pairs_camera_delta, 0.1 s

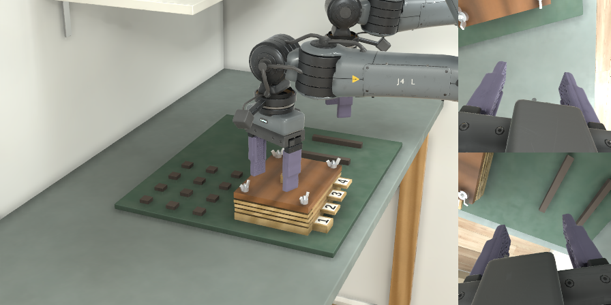R 231 -101 1621, 1 91 41, -18 -40 90, 70. L 77 39 1314, 1 91 41, 65 31 -69, 70. Base. Camera 737, -1 -91 -41

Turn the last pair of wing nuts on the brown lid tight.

done
